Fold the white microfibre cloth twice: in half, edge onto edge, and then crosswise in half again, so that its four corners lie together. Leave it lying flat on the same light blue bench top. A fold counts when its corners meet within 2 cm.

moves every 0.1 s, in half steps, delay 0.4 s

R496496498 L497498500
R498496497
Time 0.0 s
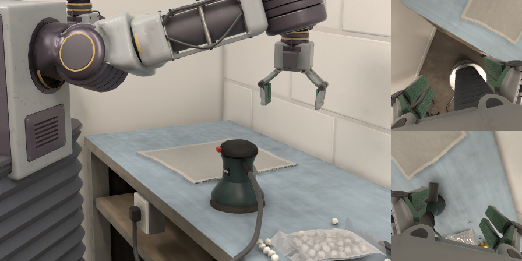C514 R554582620499600499594500467112e537516521 L424570666499600500594501467112e325526661

hold
R502496496 L498496497
R504496495502502499500
R504496492502504499500
R506496491502504499500
R510494490502504499500
R512494489502506499500e499496498 L497498500
R513496488502506499500e498494497
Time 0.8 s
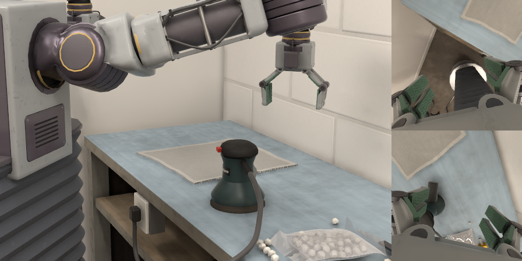C514 R555582620500600500594500466112e537517520 L424570666499600500594501467112e325526661

R515496487502506499500
R515496484502508499500
R517496483502508499500
R517498483502508499500e500504493
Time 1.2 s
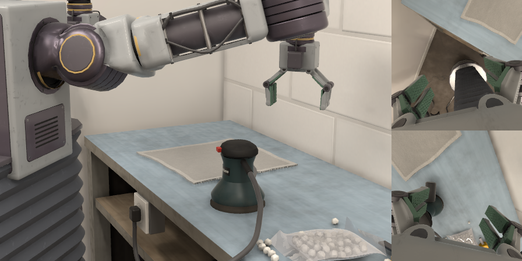C514 R558582618500600501593500463112e537518518 L424570666499600500594501467112e325526661

R517500483503508500500e500504493
R517498485503510500500e500506493
R517500483503510500500e500510490
R517504483502508499500
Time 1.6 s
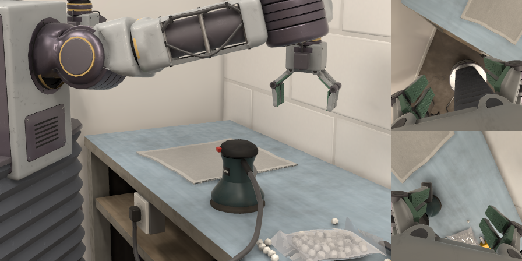C514 R562582616501600502591500458112e538521516 L424570666499600500594501467112e325526661

R515504484502508499500
R514504485503510500500
R512506486503510500500
R513508488503508500500e502520496
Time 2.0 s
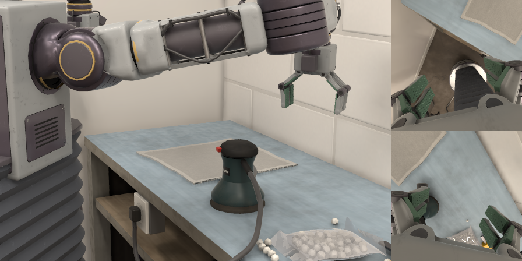C514 R566583613500600504588502452112e538524513 L424570666499600500594501467112e325526661

R512508489503508500500e503526498
R509510491503508500500e503530498
R505510494503508500500e503532498
R502512496503508500500e505538504
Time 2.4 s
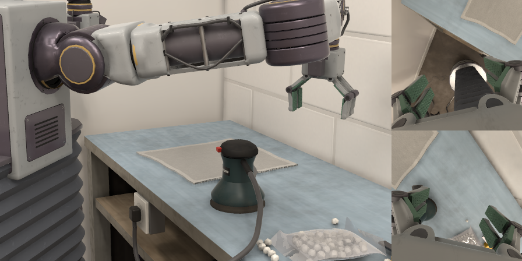C514 R570584610500600506584503446112e538528510 L424570666499600500594501467112e325526661

R502510499503508500500e505538504
R500512503502506503500
R499510508502504503500
R497512510503504500500
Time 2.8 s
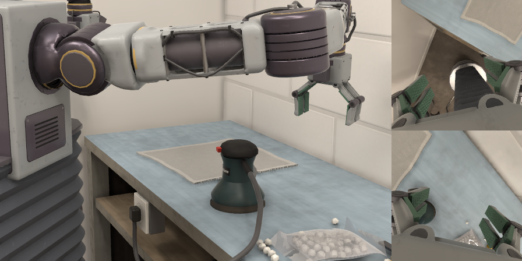C514 R572587610500600508581505441112e538533509 L424570666499600500594501467112e325526661

R497510512502504499500
R493508515503504500500e507542520
R491508519503504500500e505534521
R491504521e506528525
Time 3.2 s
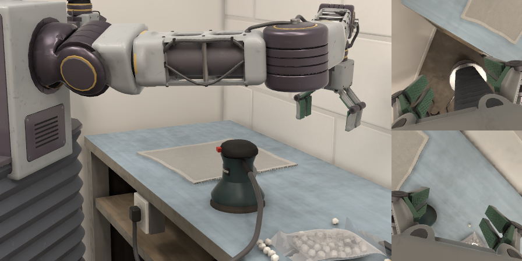C514 R573590611498599510578508438112e539539510 L424570666499600500594501467112e325526661

R489504525502502499500e505532531
R490502527e504530529
R488500528e503524528
R488496528503500498500e503522532
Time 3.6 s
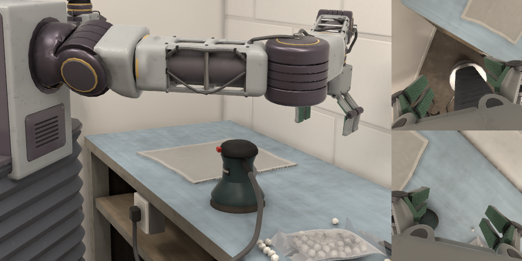C514 R573593614498599512576509436112e540544513 L424570666499600500594501467112e325525661

R487496529e502520530
R484496529500500497500e502514530
R487492529502500496500e503512535
R485490531502500496500e502512533
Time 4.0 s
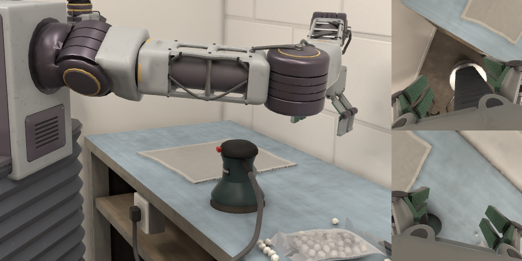C514 R571595621499599512575509435112e540549518 L424570666499600500594501467112e325526661

R487490529e501510532
R487488529502498496500e501508532
R486488528501498494500e501506532
R484486526e501502532
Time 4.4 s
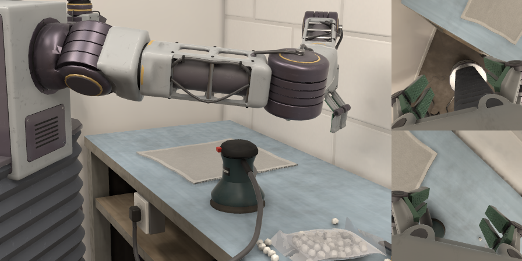C514 R568594628501599513576508435112e541552523 L424570666499600500594501467112e325526661

R486484525502500496500e501502532
R488484524502498496500e500502527
R490484520501498494500e500500527
R490484520501500494500e499502526
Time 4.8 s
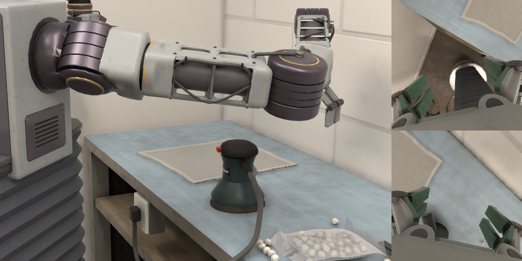C514 R566593634504599514576506436112e541552529 L424570666499600500594501467112e325526661

R488486518502500496500e499500523
R490486517502500496500e500496520
R491486514
R491486511500498497500
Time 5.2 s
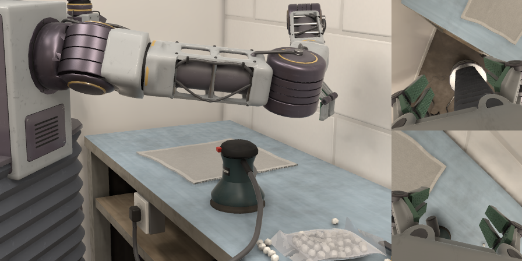C514 R564590640507599514577504436112e541552534 L424570666499600500594501467112e325526661

R494490509500498497500
R495492506500500497500
R496492505
R495492504
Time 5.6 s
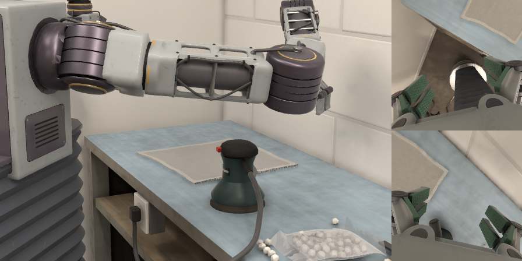C514 R562588643509598515577503436112e541551537 L424570666499600500594501467112e325526661

hold
hold
hold
hold
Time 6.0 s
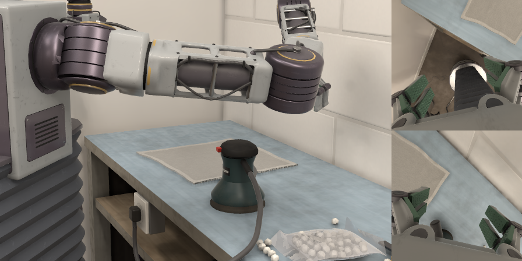C514 R562587646511598515578501437112e541552539 L424570666499600500594501467112e325526661

hold
R496492498
hold
R496494498
R496496498
hold
R497496500502500499494 L499498498500500500494
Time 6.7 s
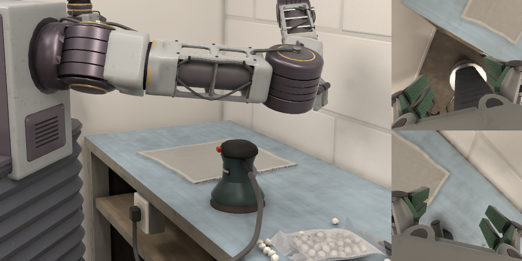C514 R561586646511598515577501437112e541552539 L424570666499600500594501467112e325526661

R499496506502502499500 L517502490503510498500
R501498512503506498487 L543508481505520494488
R502500520505508496500e498500521 L572512470509532491500
R504502526505510496487 L589518463510540490487
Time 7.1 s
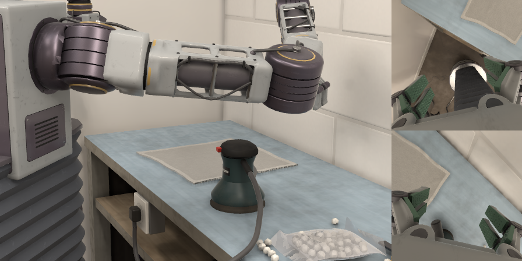C514 R561586646511598516577502437112e541552539 L424570666499600500594501467111e325526661

R505500531508512497500 L599520456511546487500
R503502532508514497486 L602522456512548486486e575508495
R505500534506514495500 L602522456514550485500
R503500535506512495486 L602522453514550485486
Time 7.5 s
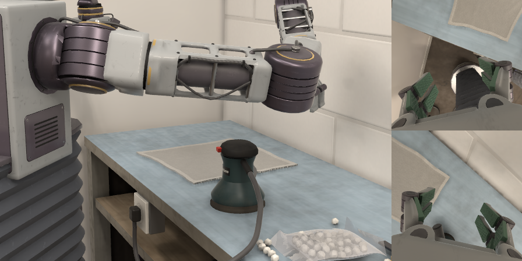C514 R562586650513598517575502433095e541552541 L436572661503600504587499451095e332526661

R505502534508512494500 L600524455514550485500
R503504532509514496487 L600526455514550485487e572520483
R503508532508514497500 L597530457513550483500e568518481
R502512533508512497489 L597534457513550483488
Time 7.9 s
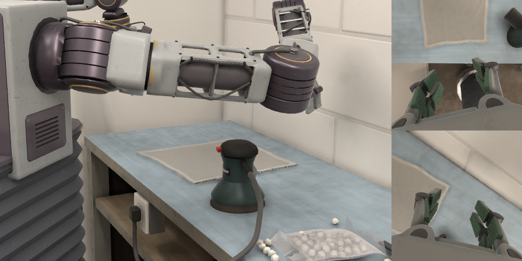C514 R564587657517596520568503426073e540553546 L458578652515599509564497423073e348528660

R502518533506512495500 L591540459512548486500
R502526530506512495492 L586548462512546486492
R504542526506512495500 L577562467511540487500
R502560523506510498500e492514513 L563578471509534489500e545546477
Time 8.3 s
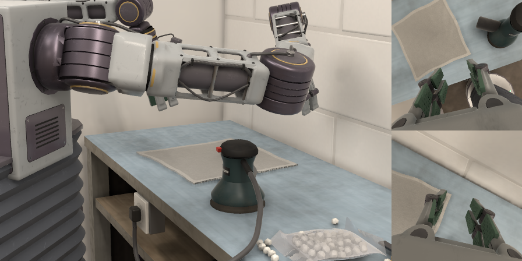C514 R565590664522595523560506420052e539555552 L480584643528596510531500405052e363532657

R501578514504506499500e493520510 L540590481506522491500
R499584506 L515594494504510495500
R496578501 L502582499
R496560498 L496562501
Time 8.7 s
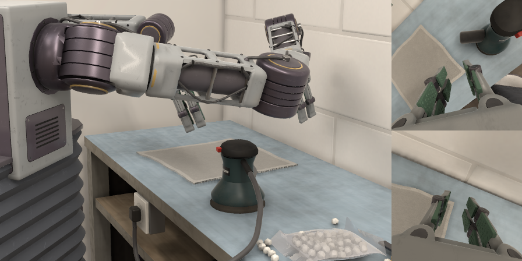C514 R566598671527593525553508416038e537558557 L498597635538592506501506400038e376540651

R498532497 L494534499
R498508497
hold
hold
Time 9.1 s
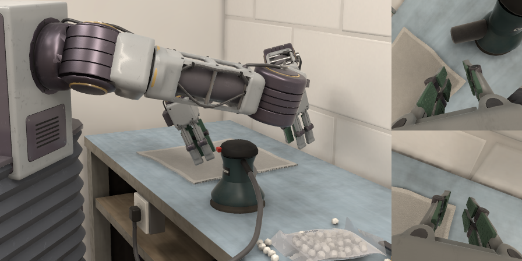C514 R566616673527593526551509415038e536562557 L502616634541591505493508401038e380549648

hold
hold
hold
L497494500
hold
